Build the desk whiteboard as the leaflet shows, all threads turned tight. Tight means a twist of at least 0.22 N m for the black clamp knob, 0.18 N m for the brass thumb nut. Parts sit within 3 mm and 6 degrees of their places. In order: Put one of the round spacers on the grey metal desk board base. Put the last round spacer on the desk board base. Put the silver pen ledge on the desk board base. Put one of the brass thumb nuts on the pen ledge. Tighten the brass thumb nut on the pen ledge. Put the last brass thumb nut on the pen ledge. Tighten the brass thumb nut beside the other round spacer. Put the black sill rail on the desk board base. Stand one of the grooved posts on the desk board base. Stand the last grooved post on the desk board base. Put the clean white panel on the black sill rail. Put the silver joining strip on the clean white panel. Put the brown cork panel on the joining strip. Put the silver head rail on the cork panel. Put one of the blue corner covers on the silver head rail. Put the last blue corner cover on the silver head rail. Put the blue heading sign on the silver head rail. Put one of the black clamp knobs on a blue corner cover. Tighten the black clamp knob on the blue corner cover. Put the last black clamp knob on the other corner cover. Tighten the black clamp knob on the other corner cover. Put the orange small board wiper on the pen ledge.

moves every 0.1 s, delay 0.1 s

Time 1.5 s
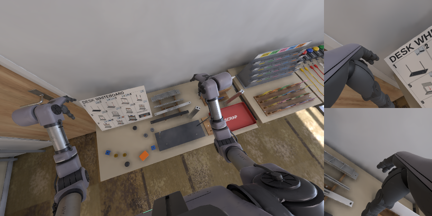C569 R557655345500600500470500595096t515488623i526605624m505606625r484606622l460602603e581646254 L367652306500600500530500405096t515512623i526395624m505394625r484394622l460398603e409634216 E483569

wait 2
Lr501511501l501502501
Lr504542494l505524507
Lr505563467l511553495
Lr503550447l512560467
Lr501522458l507538454
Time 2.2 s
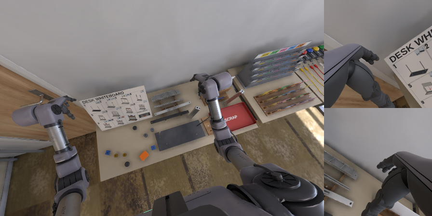C569 R557655345500600500470500595096t515488623i526605624m505606625r484606622l460602603e581646254 L367652306500600500530500405096t515512623i526395624m505394625r489450602l469440606e409634216 E483569

Lr500504480l501510466
Lr500501493l499498485
Lr500499495l500499494
R504498500 L502503497500499499500t500497501i500503501m500504500r500499496
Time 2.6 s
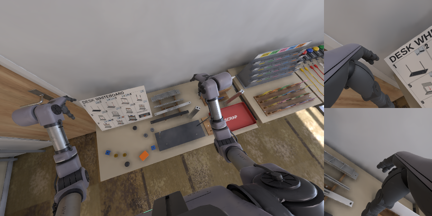C569 R557655345500600500470500595096t515488623i526605624m505606625r484606622l460602603e581646254 L367652306500600500530500405096t515512623i526395624m505394625r489461570l473462563e409634216 E483569

R510496500 L505507491501498498500t500493501i499507501m500507500
R519493500 L511515482503496496500t500490501i499510501m500510500l500500499
R528490499 L516523472504494494500t500489500i499510500m500511500
R529489499 L519528466505492492500t500490500i499510500m500511500
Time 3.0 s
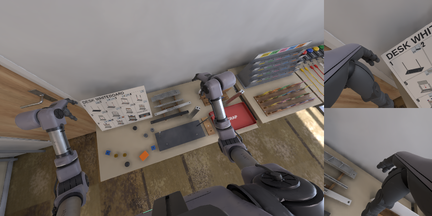C569 R561653346500600500470500595096t515488623i526605624m505606625r484606622l460602603e588644254 L370656302503600502533501406089t515505624i525402626m505401625r489460566l473463560e409637210 E483569

R521492499 L521529466505492492500t500490500i499510500m500511500
R511496500 L516523472504494494500t500489500i499510500m500511500
R504498500 L510515481503496495500t500489500i499510500m500511500
L505509490t500489500i499510500m500511500
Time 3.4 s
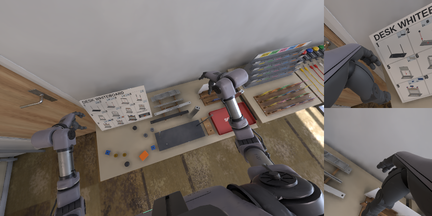C569 R571650345500600500470500595096t515488623i526605624m505606625r484606622l460602603e604637254 L378667288513599510544503410062t515492624i524415626m505415625r489460566l473463560e410640187 E483569

L502503496500499499500t500499500i500500499m500501500
Lt501487499i500506499m500506499r500500498l500500499
Lt500501500i500503500m500502500r500499500l500499500
Lt500498500i500505500m500504500r500500501l500500501
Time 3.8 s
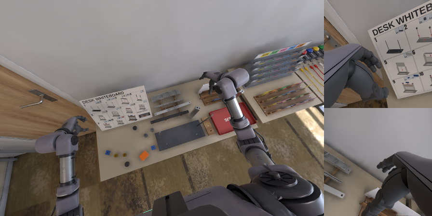C569 R571650345500600500470500595096t515488623i526605624m505606625r484606622l460602603e605636254 L380669285515598511546503411041t516480624i523424625m505425625r489460565l473462559e410640182 E483569

Lt500497500r500500501l500500501
Lt501480496i499508499m500508498r500500498l500500498 B495500495
Lt500499500i500501500m500501500r500500499l500500499 B485499484
Lr500500501 B473499470
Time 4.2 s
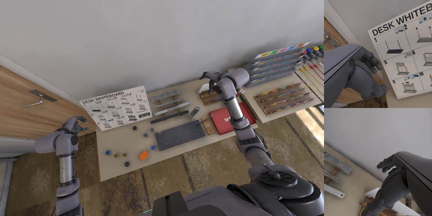C569 R571649346500600500470500595096t515488623i526605624m505606625r484606622l460602603e605637254 L380669285515598511546503411032t516475624i523428625m505428625r489460566l473462559e410640182 E483569

Ll500500501 B461499457
Lr500500501 B451499447
B443500440
B438500434
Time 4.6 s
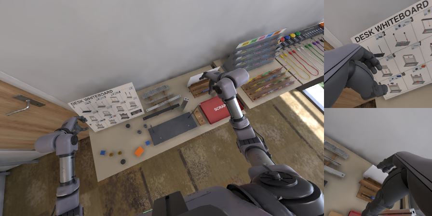C569 R571649346500600500470500595096t515488623i526605624m505606625r484606622l460602603e605636254 L380669285515598511546503411036t515479624i523428625m505428625r489460566l473462559e410640182 E483569

L500501498 B438500433
R499500500 B439501433
B440501435
B445500441
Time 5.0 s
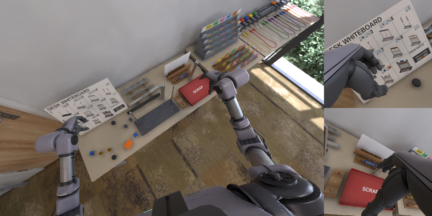C569 R571649346500600500470500595096t515488623i526605624m505606625r484606622l460602603e605636254 L380670285515598511546503411037t515479624i523428625m505428625r489460566l473462559e410640182 E483569

B453499449
B464499460
B474500471
B487500485
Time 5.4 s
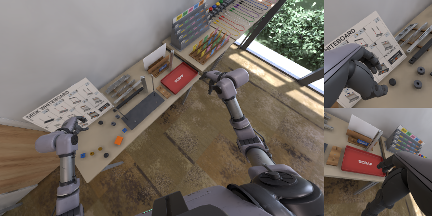C569 R571649345500600500470500595096t515488623i526605624m505606625r484606622l460602603e605636254 L380670285515598511546503411037t515479624i523428625m505428625r489460566l473462559e410640182 E483569

hold
hold
hold
hold
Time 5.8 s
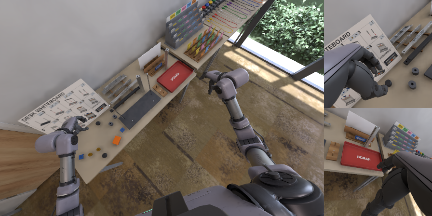C569 R571649346500600500470500595096t515488623i526605624m505606625r484606622l460602603e605637254 L380669285515598511546503411037t515479624i523428625m505428625r489460566l473462559e410640182 E483569

hold
hold
E502499
E518494
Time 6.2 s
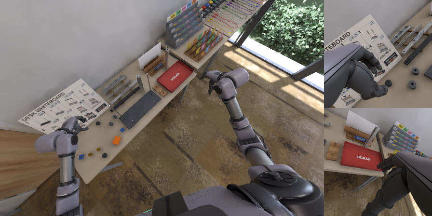C569 R571649345500600500470500595096t515488623i526605624m505606625r484606622l460602603e605637254 L380670285515598511546503411037t515479624i523428625m505428625r489460566l473462559e410640182 E483569

E543486
E563479
E565478
E545485
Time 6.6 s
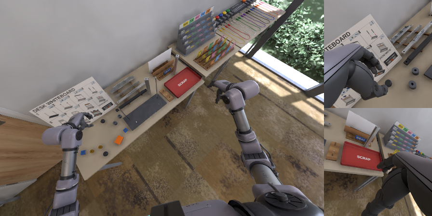C566 R586650333500600500484500599096t515488623i526605624m505606625r484606622l460602603e606637238 L389670301517598509533503405037t515479624i523428625m505428625r489460566l473462559e403641195 E491566

hold
hold
hold
hold
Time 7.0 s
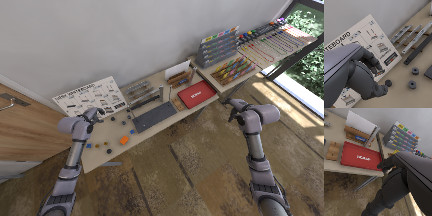C563 R600651318500600500499500600096t515488623i526605624m505606625r484606622l460602603e606638221 L400671317518598506518503402037t515479624i523428625m505428625r489460566l473462559e399642210 E500563

hold
hold
L504505503500499498500
L509511507501497496500
L516521512501494494500
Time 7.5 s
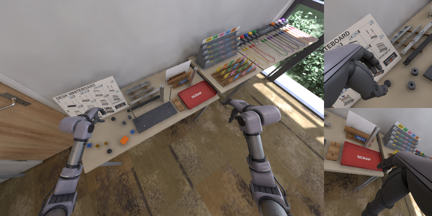C563 R601651318500600500500500600096t515488623i526605624m505606625r484606622l460602603e606638221 L402673318520598507519503402037t515479624i523428625m505428625r489460566l473462559e400642210 E500563

L522529516502492492500
L526533519503491490500
L527536520503490489500
L527536520503490489500
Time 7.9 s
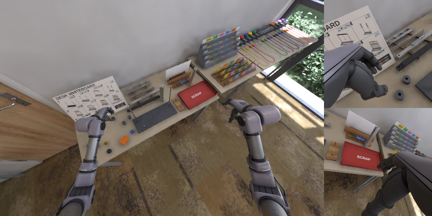C563 R601651318500600500500500600096t515488623i526605624m505606625r484606622l460602603e606638221 L412685326531594513531503405037t515479624i523428625m505428625r489460566l473462559e414649215 E500563

L528536519503490489500
L526534517503490490500
L523532516503491491500
L517524512503493494500
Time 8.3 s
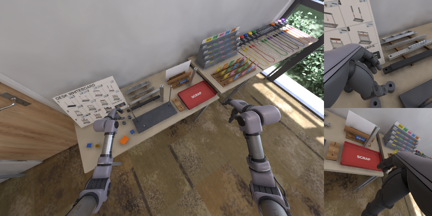C563 R601651318500600500500500600096t515488623i526605624m505606625r484606622l460602603e606638221 L424701334544587522545500411037t515479624i523428625m505428625r489460566l473462559e429652221 E500563

L511515508502495496500
L505507503
hold
hold
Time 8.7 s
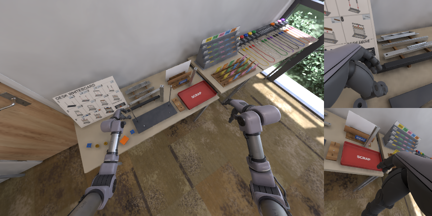C563 R601651318500600500500500600096t515488623i526605624m505606625r484606622l460602603e606638221 L429706338547584527550500413037t515479624i523428625m505428625r489460566l473462559e435652225 E500563

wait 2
L500506500
L500513500
L500519500
L500521501
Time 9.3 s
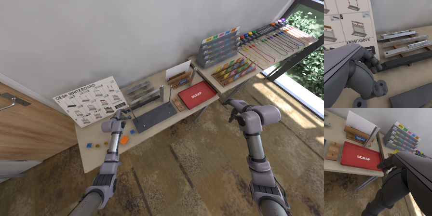C563 R601651318500600500500500600096t515488623i526605624m505606625r484606622l460602603e606638220 L428709337547584527550500413037t515479624i523428625m505428625r489460566l473462559e435652225 E500563

L500518501
L500513500
L499509499
L499506500
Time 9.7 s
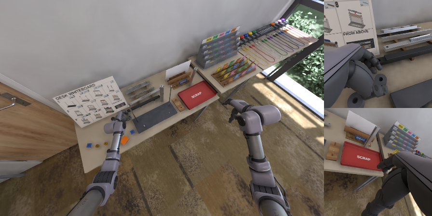C563 R601651318500600500500500600096t515488623i526605624m505606625r484606622l460602603e606638220 L429717338547584527550500413037t515479624i523428625m505428625r489460566l473462559e436651228 E500563

L500503500
L500501500
hold
Lt500498500i500501500m500501500
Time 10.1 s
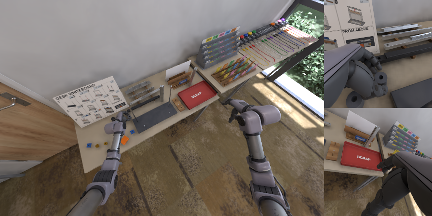C563 R601651318500600500500500600096t515488623i526605624m505606625r484606622l460602603e606638220 L428719338547584527550500413037t515479624i523428625m505428625r489460566l473462559e436651229 E500563

Lt500495500i500504500m500505500
hold
Lt500495500i500504500m500505500
Lt500496500i500504500m500505500
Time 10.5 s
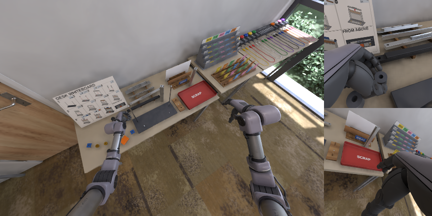C563 R601651318500600500500500600096t515488623i526605624m505606625r484606622l460602603e606638220 L428719338547584527550500413030t515476624i522431625m505431625r489460566l473462559e436651229 E500563

Lt500496500i500504500m500505500
Lt500501500i500499500m500502500
Lt500490497i500504499m500504498r500500499l500500499
Lt502478493i499509497m500508496r500500497l500500497
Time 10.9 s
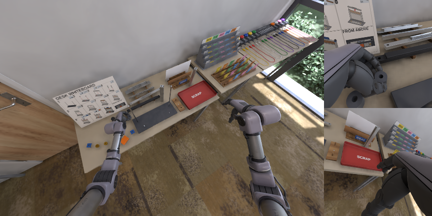C563 R601651318500600500500500600096t515488623i526605624m505606625r484606622l460602603e606638220 L428719338547584527550500413026t515475625i522433625m505435626r489460566l473462559e436651229 E500563

Lt502475492i499512497m500510496
Lm500510496r500500497
L500497500i499512496m500511495r500500497l500500498
L500493500t502477492i499513496m500512495r500500497l500500498
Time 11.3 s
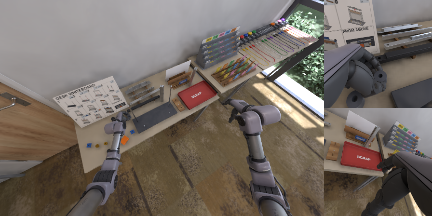C563 R601651318500600500500500600096t515488623i526605624m505606625r484606622l460602603e606638220 L428719338547584527550500413022t515471624i522433625m505435625r489460563l473462557e436651229 E500563

L500487500t503476492r500500497l500500498
L500482500t503475491r500499497l500499498
L500483500l500499498
L500487500t503474491i499513496r500499497l500499498
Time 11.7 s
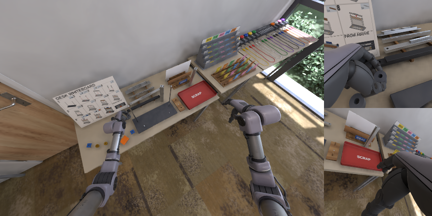C563 R601651318500600500500500600096t515488623i526605624m505606625r484606622l460602603e606638221 L428713338547584527550500413022t515472624i522434625m505435625r489460559l473462554e435652227 E500563

L500494500m500513495r500499498l500499498
hold
hold
Lr500499499l500499499
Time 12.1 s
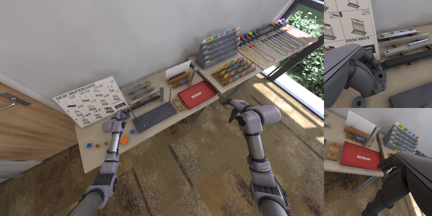C563 R601651318500600500500500600096t515488623i526605624m505606625r484606622l460602603e606638220 L428710337547584527550500413022t515472624i522434625m505435625r488458557l472460552e435652225 E500563

hold
L500500501
hold
L500499501
hold
